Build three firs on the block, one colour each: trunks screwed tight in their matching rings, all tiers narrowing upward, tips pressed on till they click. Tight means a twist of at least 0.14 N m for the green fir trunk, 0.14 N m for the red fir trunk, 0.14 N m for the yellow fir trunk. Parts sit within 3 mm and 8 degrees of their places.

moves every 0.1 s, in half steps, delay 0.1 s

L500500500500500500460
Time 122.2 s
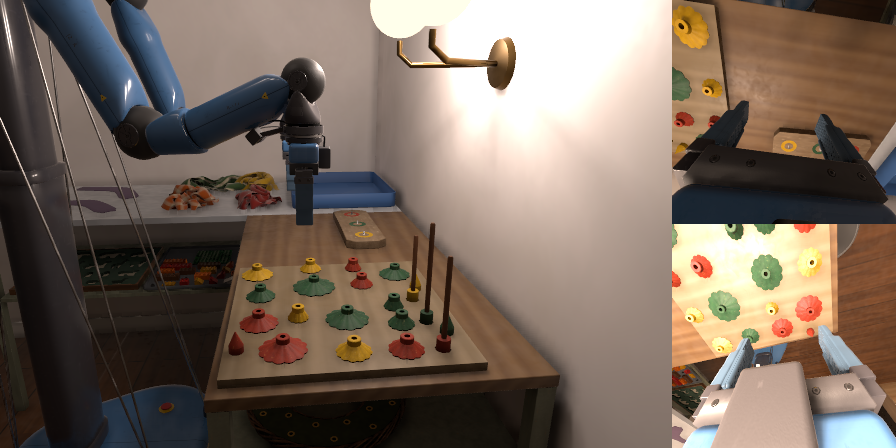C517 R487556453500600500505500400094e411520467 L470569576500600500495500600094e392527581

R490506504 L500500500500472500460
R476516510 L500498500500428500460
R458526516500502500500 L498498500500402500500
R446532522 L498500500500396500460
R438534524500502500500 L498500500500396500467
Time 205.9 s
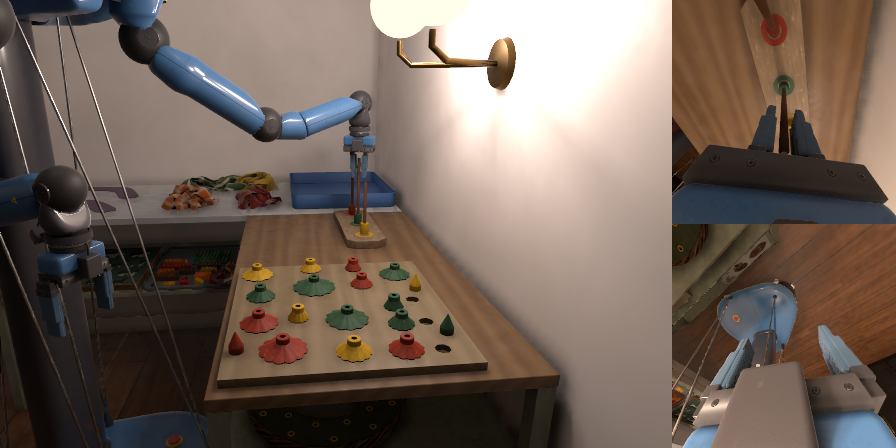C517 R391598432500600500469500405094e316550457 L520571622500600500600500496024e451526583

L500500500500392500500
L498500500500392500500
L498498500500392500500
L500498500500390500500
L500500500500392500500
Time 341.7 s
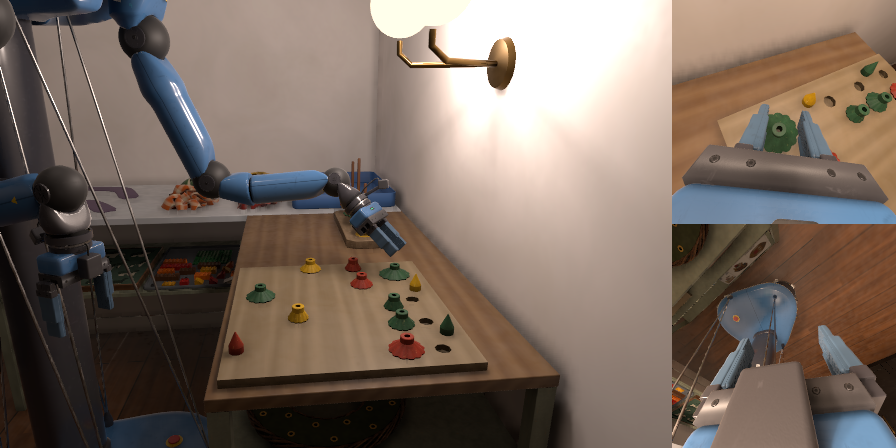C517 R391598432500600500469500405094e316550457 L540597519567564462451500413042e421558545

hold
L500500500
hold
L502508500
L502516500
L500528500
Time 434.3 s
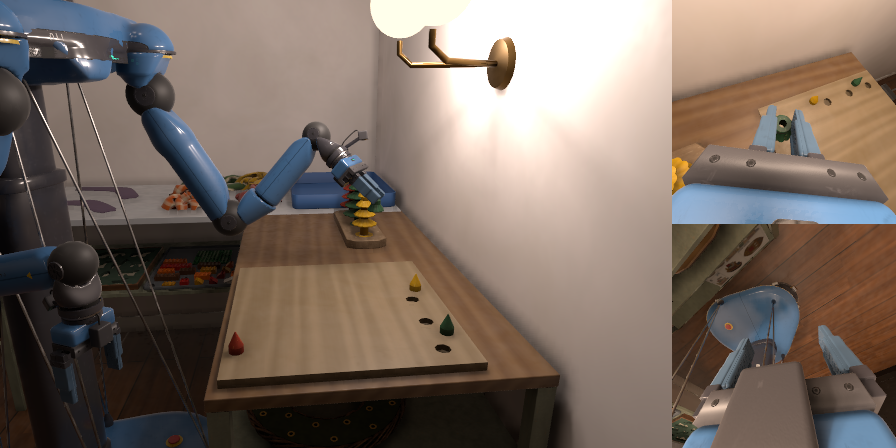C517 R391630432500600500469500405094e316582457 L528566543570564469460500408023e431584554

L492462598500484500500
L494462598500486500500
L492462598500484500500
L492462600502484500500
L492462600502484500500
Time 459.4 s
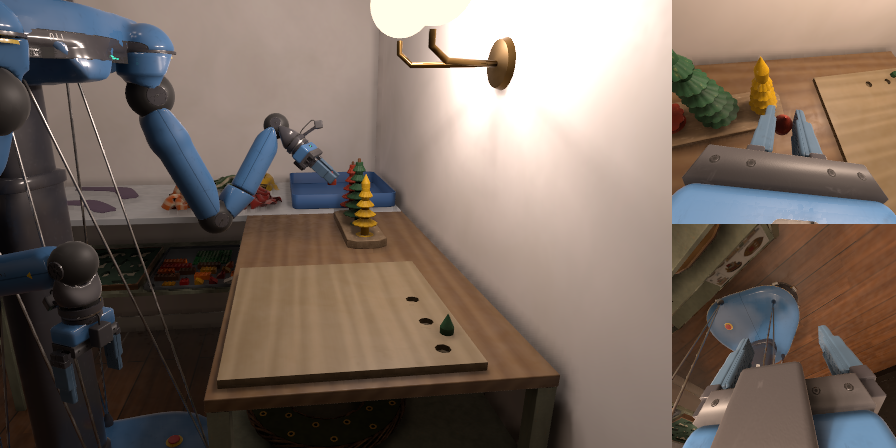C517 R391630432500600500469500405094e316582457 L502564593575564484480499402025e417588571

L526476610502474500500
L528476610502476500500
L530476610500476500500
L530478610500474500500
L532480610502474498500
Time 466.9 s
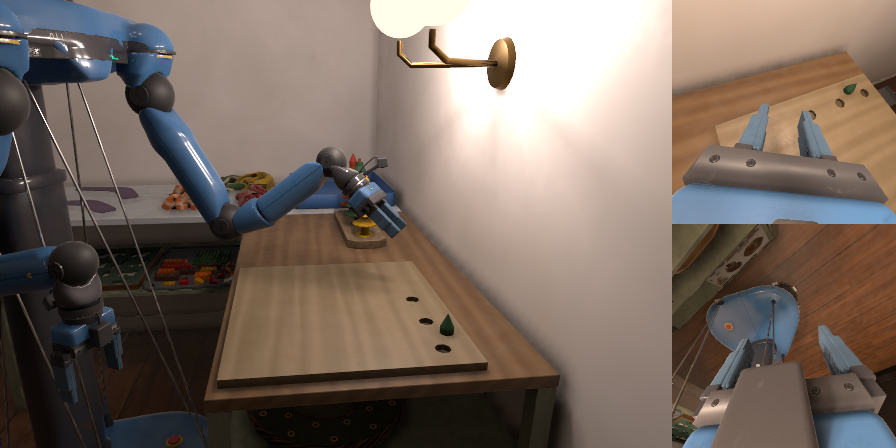C517 R391630432500600500469500405094e316582457 L541583506568565466456500410042e432583537

L530522398500512498500
L530520396500512498500
L530520396500512500500
L530522396498512500500
L528522396498512500500
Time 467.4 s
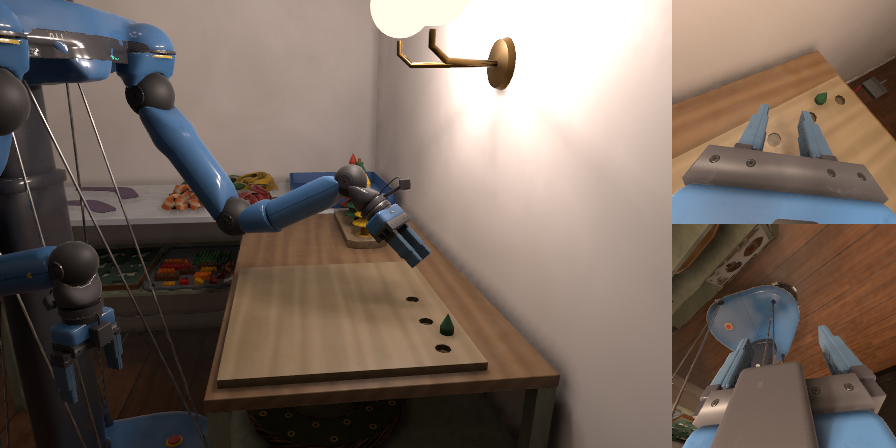C517 R391630432500600500469500405094e316582457 L549590477564565458445500416042e441575526

L528524398500512500500
L526528404500510498500
L522532414498510498500
L516530442
L510526472500502500500
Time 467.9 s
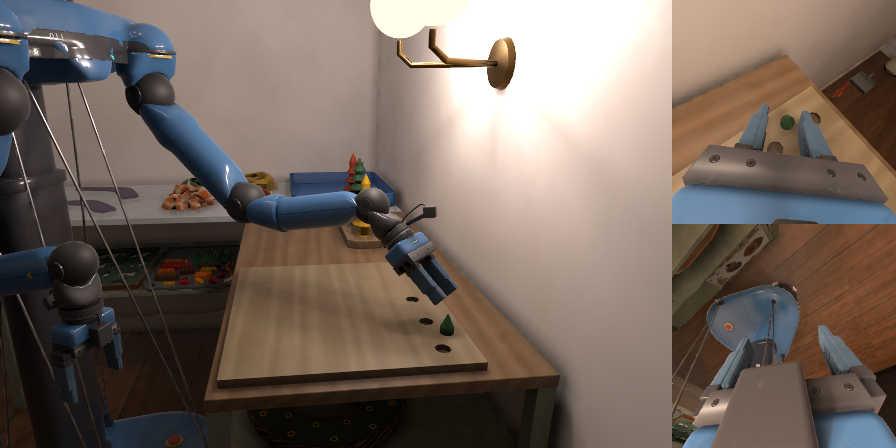C517 R391630432500600500469500405094e316582457 L555598450560564452437500422042e450562514

L504516492
hold
hold
hold
L500508502
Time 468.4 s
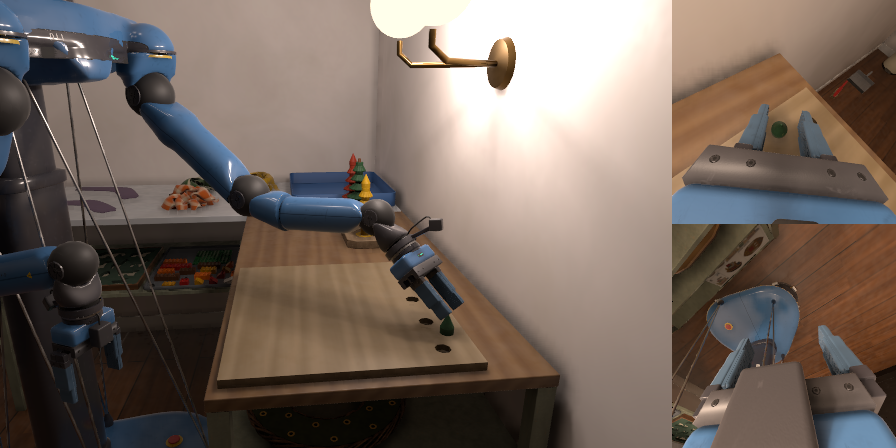C517 R390630432500600500469500405094e316582457 L556601448559564452437500423042e450561513

L502518502
L502528500
L500532500
L498528500
L500520500500502500460
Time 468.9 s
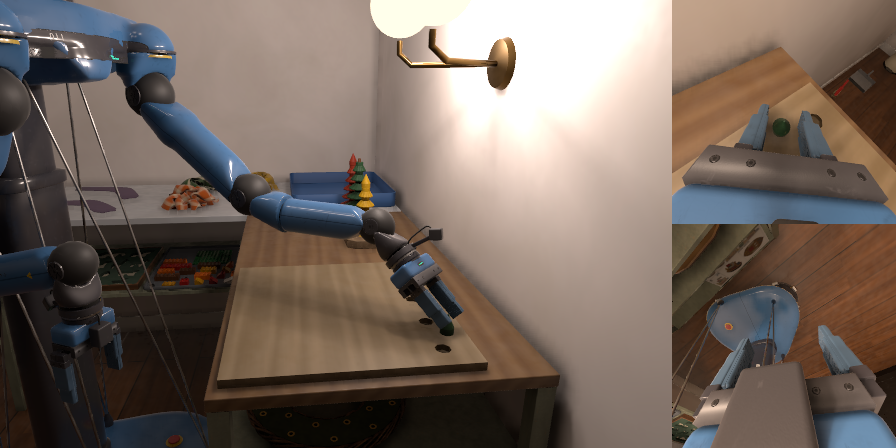C517 R391630432500600500469500405094e316582457 L556607448559564452437500423042e451560513

L500510500500500500460
L500504502500500500460
L500500500
L500498500500500500473
hold
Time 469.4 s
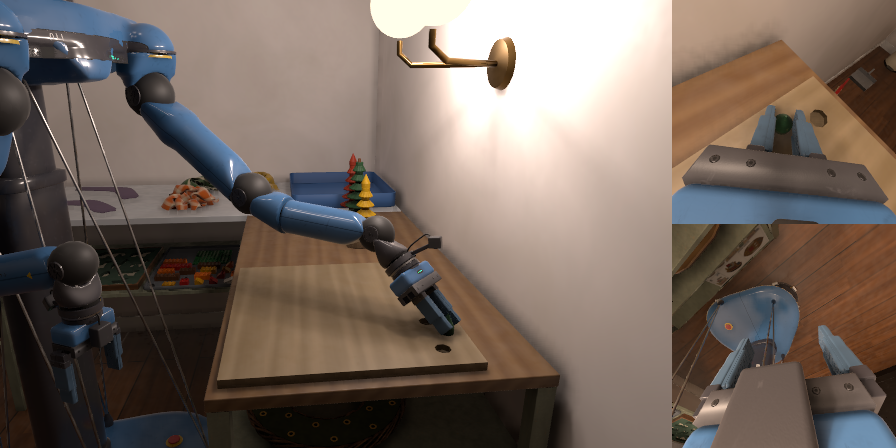C517 R391630432500600500469500405094e316582457 L556610448559564451436500423025e451559513

hold
hold
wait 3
L500488500
L500474500
L500456500
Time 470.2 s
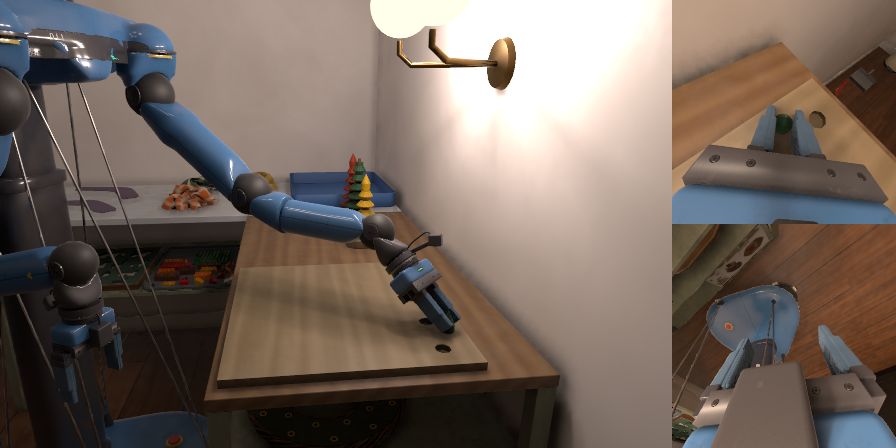C517 R391630432500600500469500405094e316582457 L556607448559564451436500423025e451560513

L500446500
L500454500
L498468500
L500484500
L500496500
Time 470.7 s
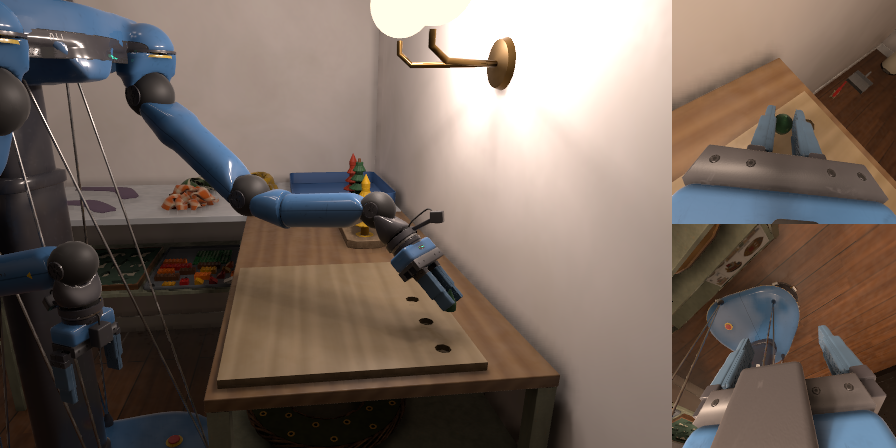C517 R391630432500600500469500405094e316582457 L556597448559564451436500423025e451561514

hold
hold
L496494514500498500500
L494490532500496500500
L490482558500494500500
L484476582500492500500
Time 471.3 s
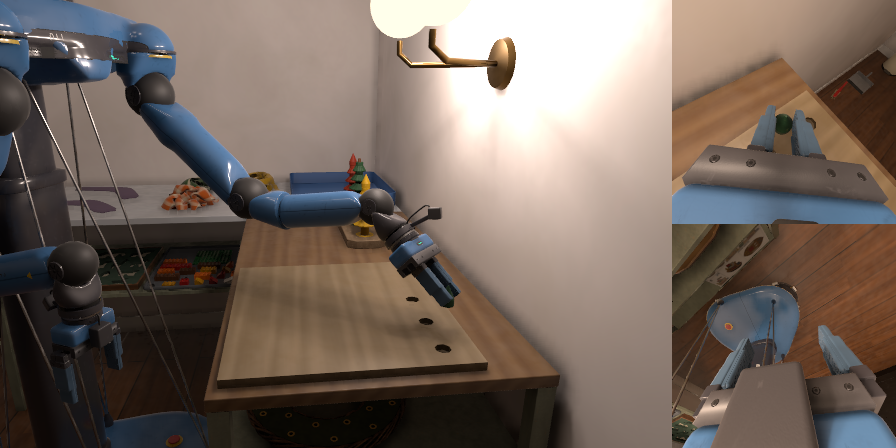C517 R391630432500600500469500405094e316582457 L555595453560564453438500422025e448566517

L482472596500490500500
L482470600500488500500
L480468600500488500500
L480470602500488500500
L482470602500488500500
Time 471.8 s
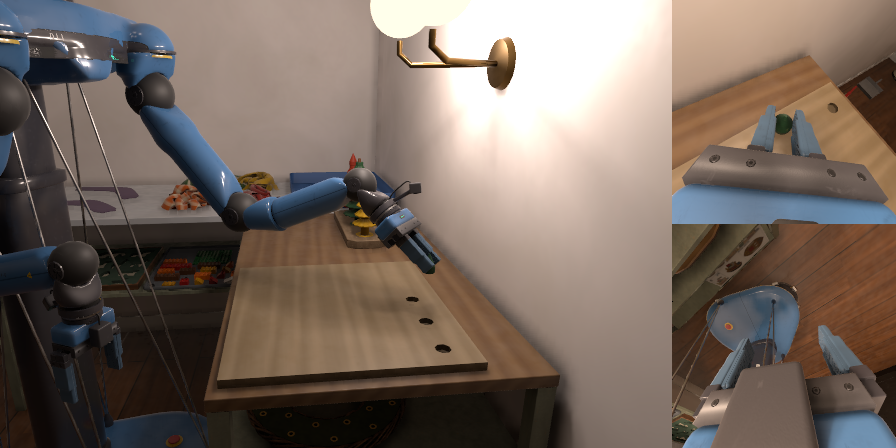C517 R391630432500600500469500405094e316582457 L550587480565564459446500416025e440577529

L482470602500488500500
L482468602500488500500
L482470602500488500500
L480470602500488502500
L480468602500488502500
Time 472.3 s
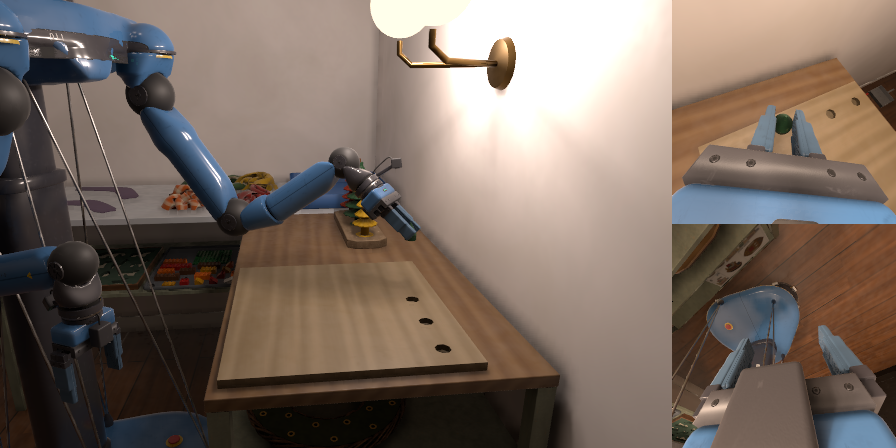C517 R391630432500600500469500405094e316582457 L545579508569564466456500410025e435582540

L482468602500488500500
L482470604500488500500
L482470602500488500500
L480470602502488500500
L480470602502488500500
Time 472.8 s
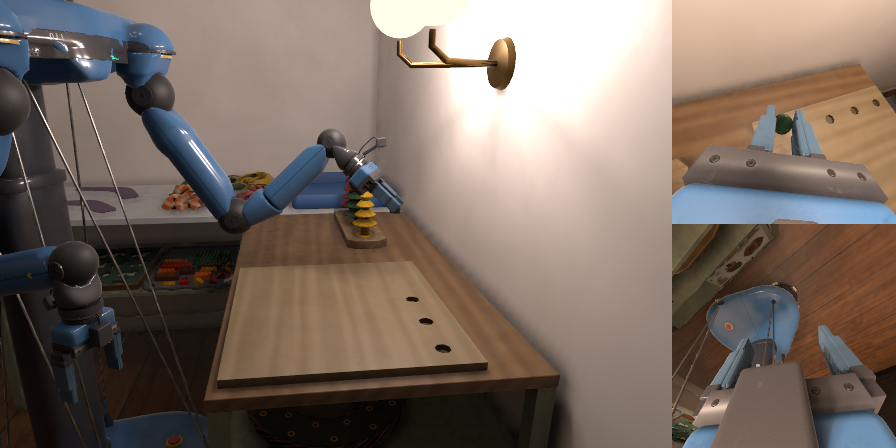C517 R391630432500600500469500405094e316582457 L539570536573564474467500406025e434583550

L482468602500488500500
L482468602500488500500
L480470602500488500500
L480472602500488502500
L480470602500488502500
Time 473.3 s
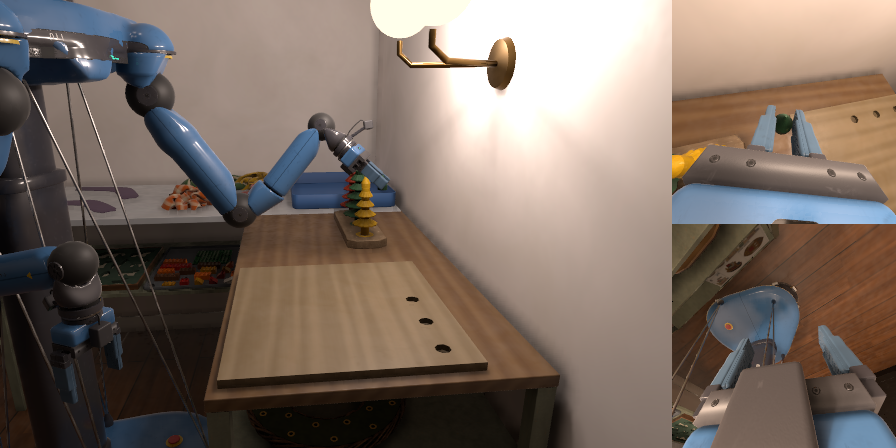C517 R391630432500600500469500405094e316582457 L534562564575564483478500403025e435581561

L480470602500488500500
L480472602500488500500
L480472602500488500500
L480472602502488500500
L480472602502488500500
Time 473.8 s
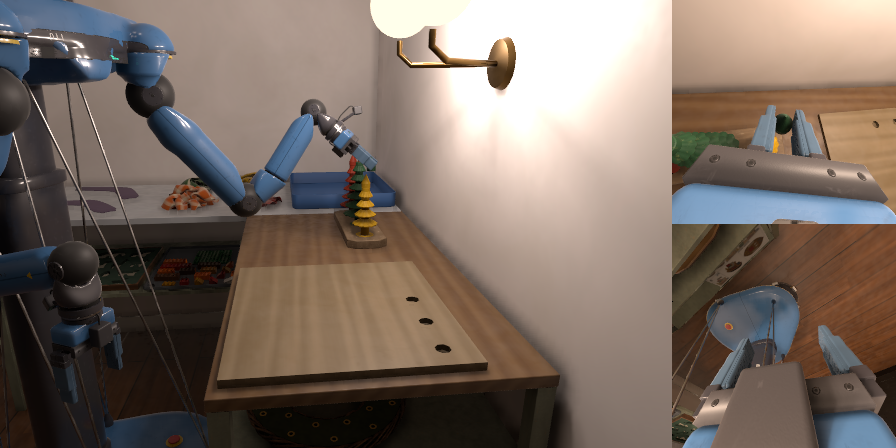C517 R391630432500600500469500405094e316582457 L528554593576564491489500401025e437576575

L480474602500488500500
L480480600500488500500
L482484592500488500500
L488496564500492500500
L494506536500494500500
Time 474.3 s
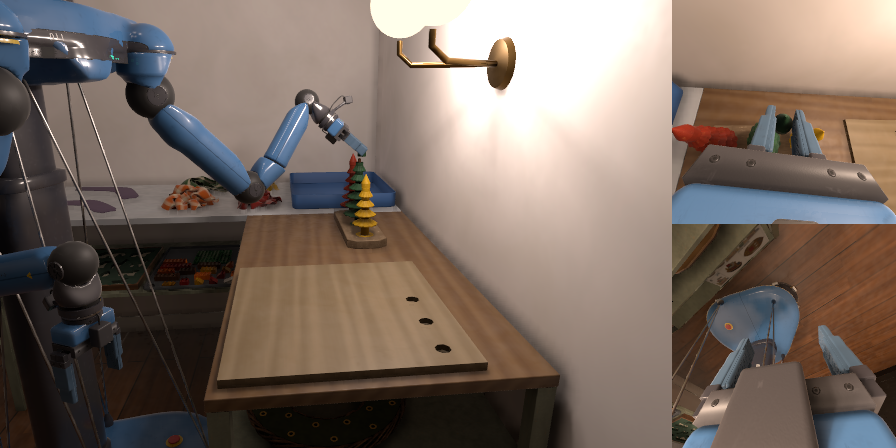C517 R391630432500600500469500405094e316582457 L523549619577564499499499400025e436570587

L496506516
hold
L500500500
hold
hold
L500506498
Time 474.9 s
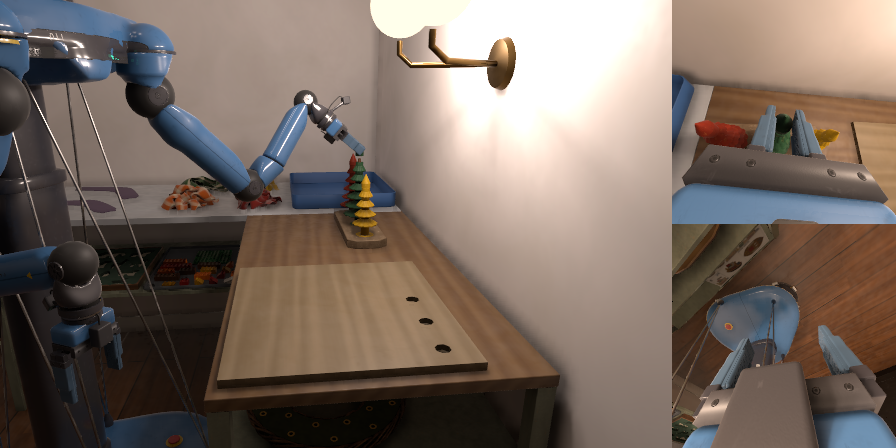C517 R391630432500600500469500405094e316582457 L522550622577564501501500400025e435570587

L502512498
L502514498
L500512500
L498508500
hold
